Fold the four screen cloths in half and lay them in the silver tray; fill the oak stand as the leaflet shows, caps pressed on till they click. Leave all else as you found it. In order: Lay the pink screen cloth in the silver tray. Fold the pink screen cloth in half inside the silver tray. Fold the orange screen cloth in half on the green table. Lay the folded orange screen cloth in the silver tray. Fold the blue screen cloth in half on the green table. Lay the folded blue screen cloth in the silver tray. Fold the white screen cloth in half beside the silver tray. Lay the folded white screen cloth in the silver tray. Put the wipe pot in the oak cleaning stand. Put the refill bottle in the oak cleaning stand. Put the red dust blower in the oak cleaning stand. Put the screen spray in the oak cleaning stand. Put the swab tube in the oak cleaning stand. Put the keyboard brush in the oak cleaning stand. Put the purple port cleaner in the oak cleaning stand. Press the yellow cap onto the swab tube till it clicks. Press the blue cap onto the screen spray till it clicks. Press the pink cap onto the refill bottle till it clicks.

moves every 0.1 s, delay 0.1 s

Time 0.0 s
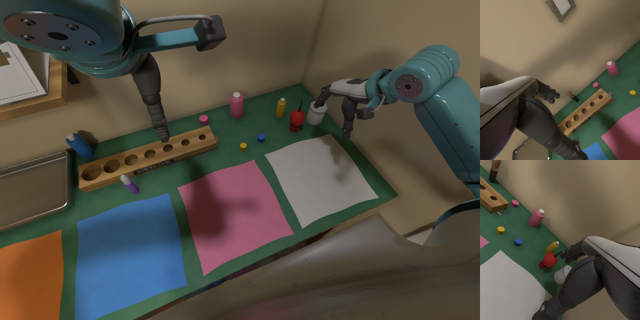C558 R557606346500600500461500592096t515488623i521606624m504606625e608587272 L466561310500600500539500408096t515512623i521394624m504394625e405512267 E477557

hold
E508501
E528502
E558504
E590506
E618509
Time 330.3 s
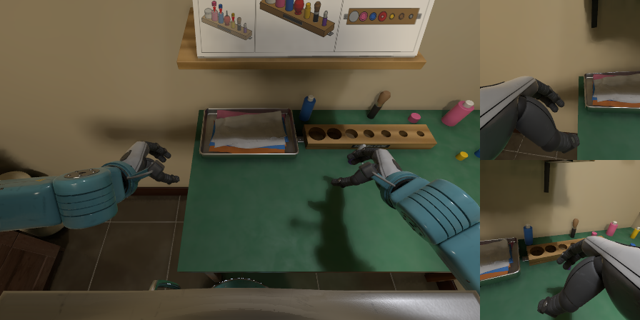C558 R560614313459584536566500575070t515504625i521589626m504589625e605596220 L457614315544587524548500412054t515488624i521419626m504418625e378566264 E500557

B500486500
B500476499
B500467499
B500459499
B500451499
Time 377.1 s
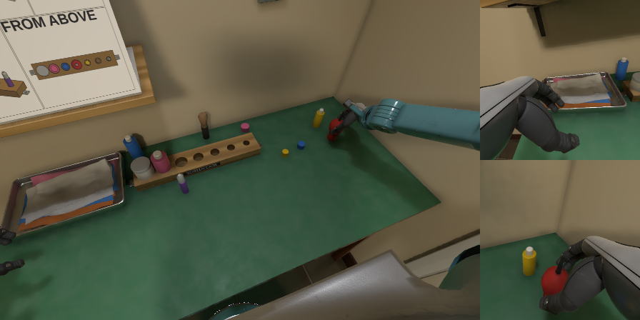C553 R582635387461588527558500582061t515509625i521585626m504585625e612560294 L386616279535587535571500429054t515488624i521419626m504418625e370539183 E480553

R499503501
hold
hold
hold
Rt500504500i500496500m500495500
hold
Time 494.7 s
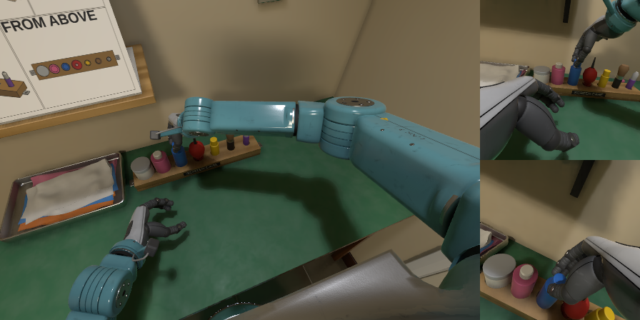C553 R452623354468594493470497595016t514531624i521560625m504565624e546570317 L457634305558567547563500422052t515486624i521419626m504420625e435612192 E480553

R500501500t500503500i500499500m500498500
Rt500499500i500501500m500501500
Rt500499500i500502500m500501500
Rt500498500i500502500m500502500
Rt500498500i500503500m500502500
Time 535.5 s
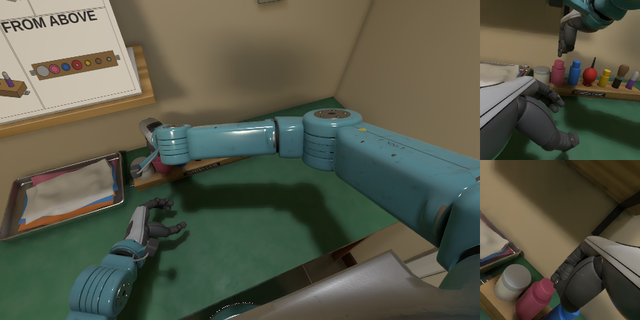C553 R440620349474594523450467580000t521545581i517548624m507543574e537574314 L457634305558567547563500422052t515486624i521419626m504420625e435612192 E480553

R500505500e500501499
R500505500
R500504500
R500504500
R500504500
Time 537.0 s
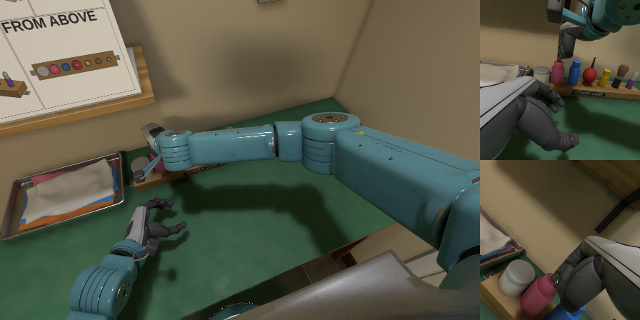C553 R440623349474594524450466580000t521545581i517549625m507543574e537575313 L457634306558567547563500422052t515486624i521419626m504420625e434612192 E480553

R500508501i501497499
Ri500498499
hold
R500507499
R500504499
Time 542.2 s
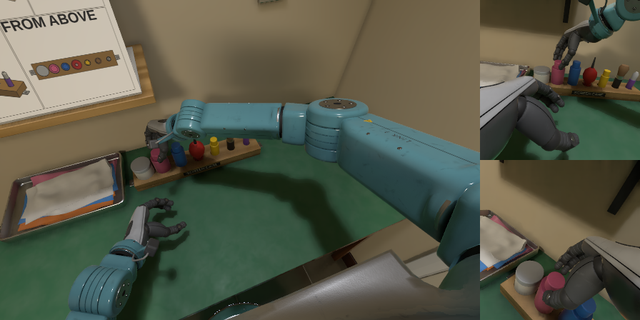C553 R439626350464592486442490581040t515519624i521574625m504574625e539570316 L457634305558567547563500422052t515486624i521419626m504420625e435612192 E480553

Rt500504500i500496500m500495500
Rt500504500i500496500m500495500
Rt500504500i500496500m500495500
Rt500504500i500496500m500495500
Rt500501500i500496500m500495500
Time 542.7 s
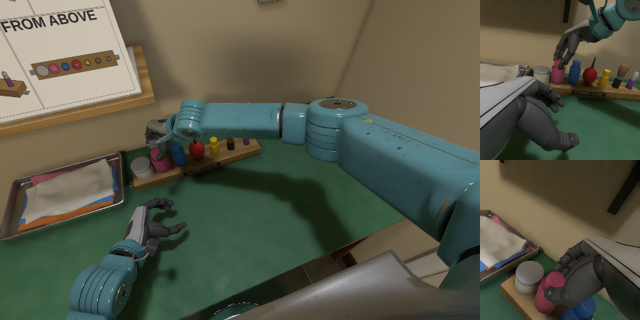C553 R439626350464592486442490581028t515524624i521567625m504566625e539570316 L457634305558567547563500422052t515486624i521419626m504420625e435612192 E480553

Rt500499500i500496500m500500499
Rt500506499i500498500m500499499
Rt501513498i500496499m500497499
Rt501518495i500493497m500495498
Rt501516496i500492497m500494498
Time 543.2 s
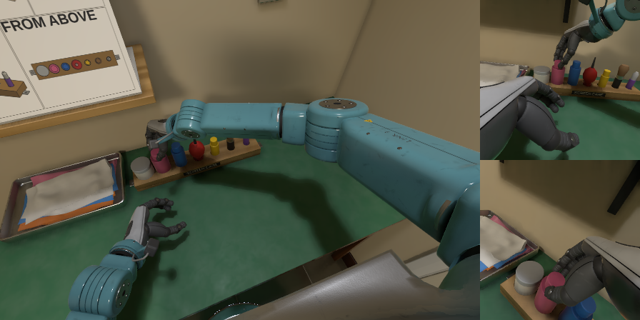C553 R439626350464592486442490581025t515526624i521566625m504566625e539570316 L457634305558567547563500422052t515486624i521419626m504420625e435612192 E480553

Rt501516496i499490497m500492498
hold
hold
hold
R500499500
R500498500
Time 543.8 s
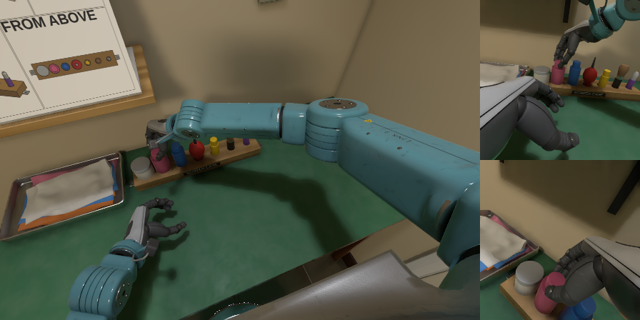C553 R439626350464592486442490581024t516526624i521565625m504565626e539570316 L457634305558567547563500422052t515486624i521419626m504420625e435612192 E480553

R500497500
R499497500
R500497500
R500498500
hold
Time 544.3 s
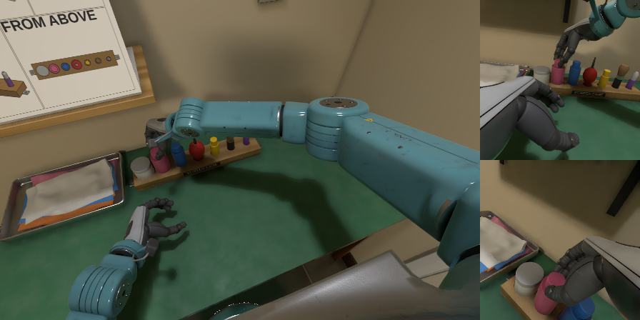C553 R439624350464592486442490581024t516526624i521565625m504565626e539569316 L458634305558567547563500422052t515486624i521419626m504420625e435612192 E480553

R500499500
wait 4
R500501500
R500502500
R500503500
R500503500
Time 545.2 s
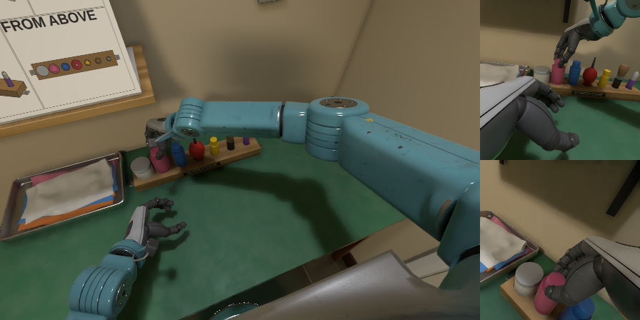C553 R439625350464592486442490581024t516526624i521565625m504565626e539570316 L457634305558567547563500422052t515486624i521419626m504420625e435612192 E480553

Rt500516496
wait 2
Rt500508498i500495499m500497499
Rt501500500i500501500m500499500
Rt500499500m500501500
Rt500499500i500502500m500502500
Rt500499500i500502500m500503500
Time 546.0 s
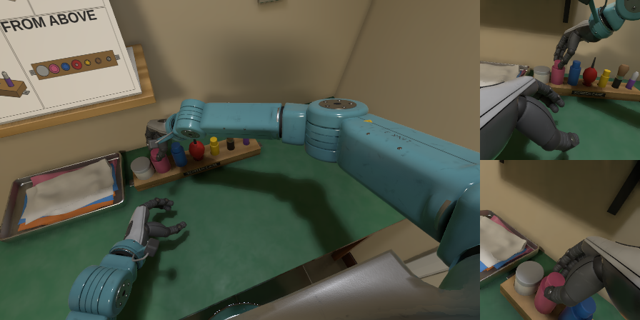C553 R439625350464592486442490581028t516524625i521566625m503566626e539570316 L457634305558567547563500422052t515486624i521419626m504420625e435612192 E480553

Rt500498500i500503500m500503500
Rt500492500i500508500m500510500
Ri500509500m500510500
Rt500495500
Rm501502499
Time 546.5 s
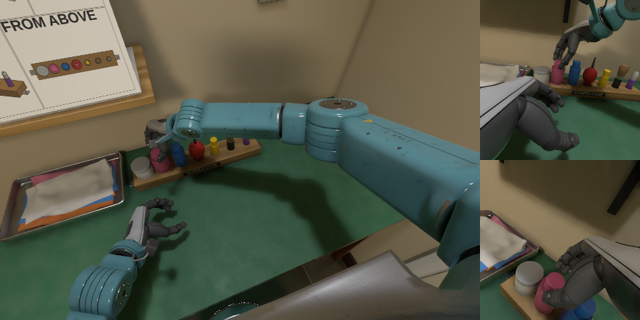C553 R439625350464592486442490581044t516517625i521576625m503576626e539570316 L457634305558567547563500422052t515486624i521419626m504420625e435612192 E480553

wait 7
R500499500
R500496500501500500500i500501500m500501500
R500494500
R500493500501501501500
R501492500502501501500
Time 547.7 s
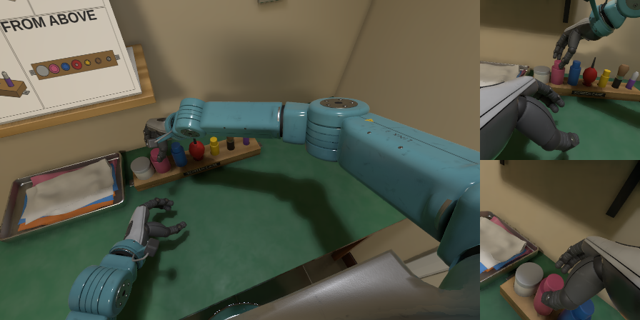C553 R439624350464592486442489581047t515516625i521578625m504578625e539570316 L457634305558567547563500422052t515486624i521419626m504420625e435612192 E480553

R501492499
R501492500502501501500
R501493498503501501500t500498500i500502500m500502500
R503494494503501500500
R506494489503502500500t500497500i500503500m500503500
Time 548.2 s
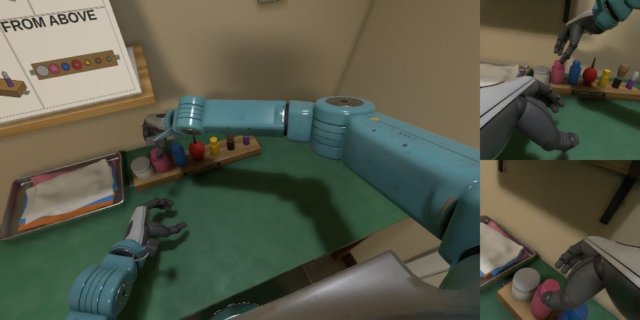C553 R439620350462592491444485581048t515515625i521578625m504578625e542569317 L458634305558567547563500422052t515486624i521419626m504420625e435612192 E480553

R510495484503503501500
R512495481503503501500t500496500i500503500m500503500e517506499
R513495480503503500500e516505499
R516495480503503500500t500495499i500504500m500505500e516505499
R520495481503503499500t500495499i500505500m500505500
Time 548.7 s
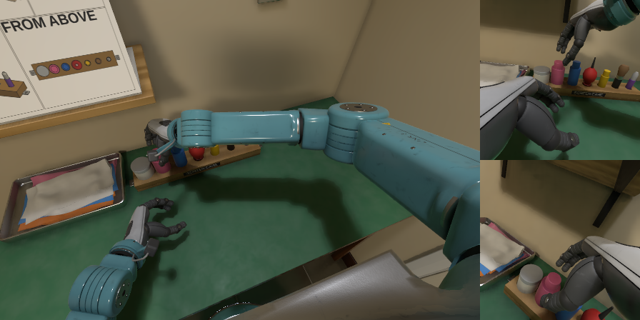C553 R444617342461592498448480583057t515511625i521582625m504582625e549573316 L457634305558567547562500422052t515486624i521419626m504420625e435612192 E480553

R526494484504503498500t500496500m500504500
R531494485504504498500t500494500i500506500m500506500
R536495486503504497500t500497500i500504500m500503500 Lt500504500i500497500m500496500
R539495487503504497500t500493500i500507500m500507500
R540496489503504496500t500497500i500503500m500503500e531496497 Lt500505500i500496500m500495500
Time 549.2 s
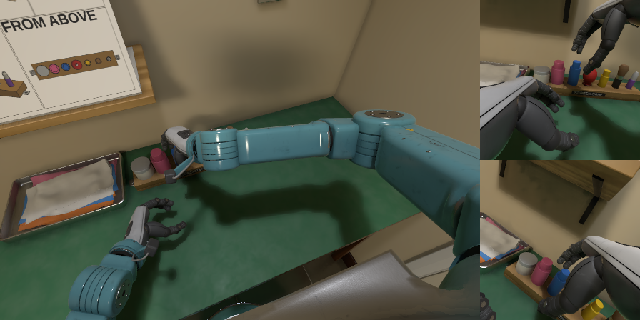C553 R459614333464593507453475585072t515504624i521590625m504590625e562575315 L457634305558567547562500422053t515487624i521419626m504419625e435612192 E480553

R540497491503504496500t500492500i500507500m500508500e530495497 Lt500505500i500495500m500495500
R539498494504504496500t500497500i500503500m500503500e530495495 Lt500505500
R538500496503504497500t500494500i500506500m500506500e530495493 Lt500506500i500494500m500494500
R540501499503504497500t500497500i500503500m500503500e532493492 Lm500496500
R542501500503504496500t500496500i500504500m500504500 Lt500507500i500493500m500493500
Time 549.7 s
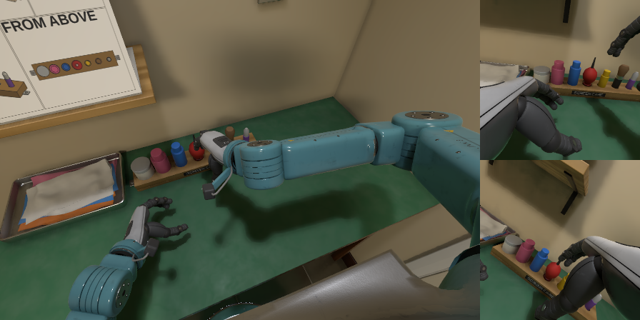C553 R480612329470594516458472587088t515496624i521598625m504598625e578573312 L457634305558567547562500422069t515495624i522412626m504411625e435612192 E480553

R543501501503504496500t500497500i500503500m500504500 Lt500505500i500496500m500496500
R543500502503503497500 Lt500507500i499493500m500493500
R540500502503503497500t500498499i500502499m500503500
R535500502503503497500m500502500 Lt500507500i500494500m500493500
R527501502502503498500t500497499i500503499m500503500
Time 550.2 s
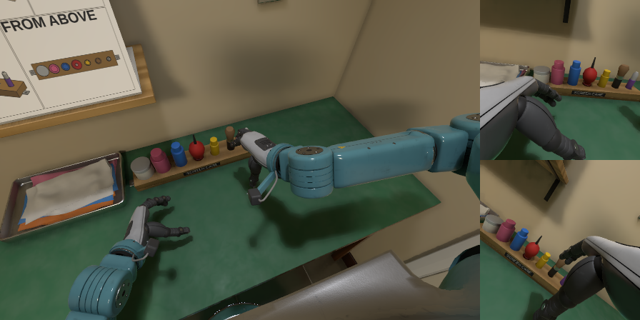C553 R503612330476594523463469587096t515491624i521603625m504604625e597568305 L457634305558567547562500422088t515505624i521401626m504402625e434612192 E480553

R519501502501502499500 Lt500506499i500494499m500493500
R511500501501501499500
hold
hold
hold
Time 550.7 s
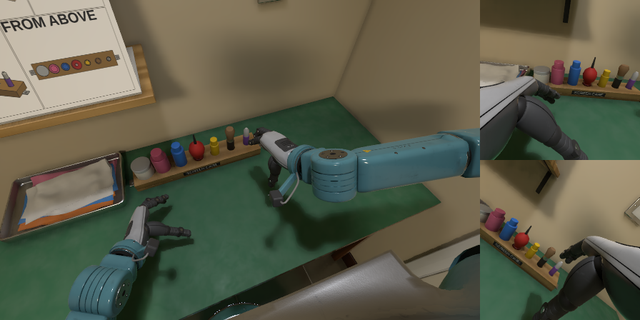C553 R513612331479594527464467588096t515488623i521605624m504606625e604565300 L457634305558567547563500422096t515512623i521395625m504394626e435612192 E480553

R500500500
hold
hold
hold
hold
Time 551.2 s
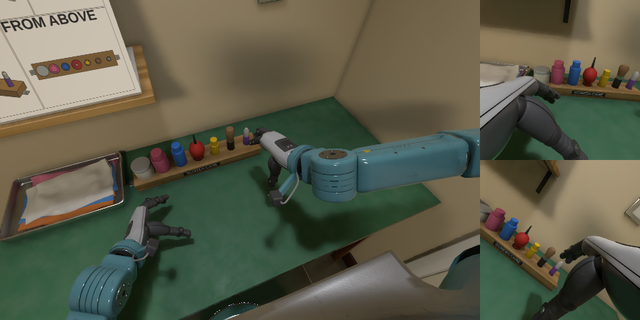C553 R513612331479594527464468588096t515488623i521605624m504606625e604565300 L457634305558567547563500422096t515512623i521395625m504394626e435612192 E480553

hold
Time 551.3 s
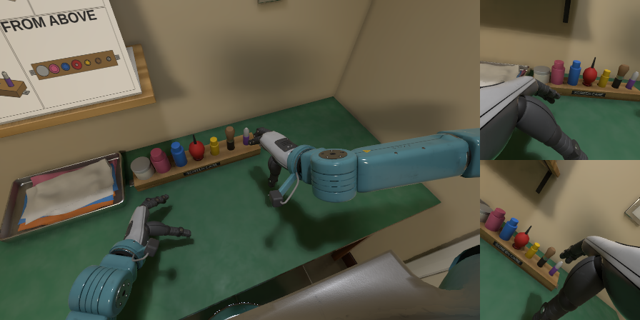C553 R513612331479594527464468588096t515488623i521605624m504606625e604565300 L457634305558567547563500422096t515512623i521395625m504394626e435612192 E480553

hold
hold
hold
hold
hold
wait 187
done
